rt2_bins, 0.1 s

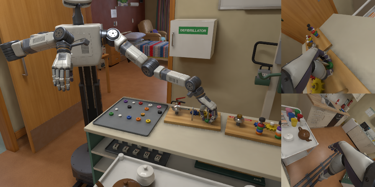R 625 21 329, 0 0 -100, 100 0 0, 96, tips 15 -12 123, 21 106 124, 4 106 125, -13 107 122, -28 104 102. L 561 735 42, 0 -1 -100, -62 -78 1, 22, tips 15 -28 124, 23 -65 126, 6 -65 125, -10 -43 56, -22 -42 51. Base. Camera 1531 250 640, -92 10 -39, 12 99 -2

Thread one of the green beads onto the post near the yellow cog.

0 128 128 128 128 128 128 0 128 128 128 128 128 128 128 128 128 128 128 128 128 128 128 128 128 127 128 128 128 235 128 128 128 128 128 128 128 128 128 128 128 128 128 128 128 128 128 128
